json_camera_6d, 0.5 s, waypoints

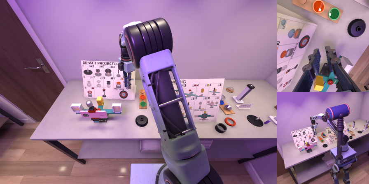R -74 -46 738, -4 77 64, 61 52 -59, 17. Base. Head 0 46. Camera 695, 0 -70 -72
{"arm": {"position": [-0.074, -0.046, 0.738], "rotation": [0.789, -0.366, 0.494, 0.613, 0.525, -0.591], "gripper": 0.017}, "base": [0.000, 0.000, 0.000], "head": [0.000, 0.799]}

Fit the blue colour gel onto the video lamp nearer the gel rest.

{"arm": {"position": [0.092, -0.081, 0.799], "rotation": [0.985, -0.107, 0.137, 0.173, 0.690, -0.703], "gripper": 0.017}, "base": [0.000, 0.000, 0.000], "head": [0.001, 0.798]}
